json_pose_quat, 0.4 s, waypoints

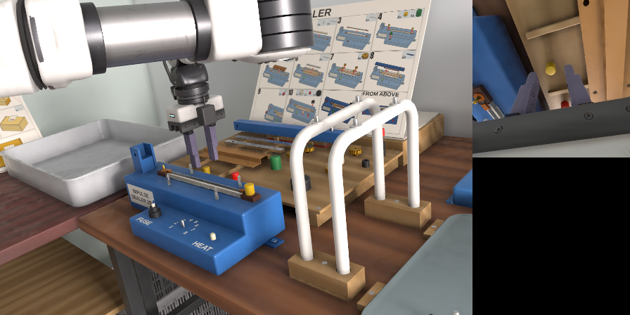R 720 136 36, 0 0 -100, 98 -18 0, 37. Base. Camera 113 -473 328, 71 62 -33, 60 -78 -15
{"arm": {"position": [0.720, 0.136, 0.036], "rotation": [0.001, -0.767, -0.642, 0.002], "gripper": 0.037}, "base": [0.000, 0.000, 0.000]}

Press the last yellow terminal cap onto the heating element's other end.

{"arm": {"position": [0.720, 0.136, 0.018]}}
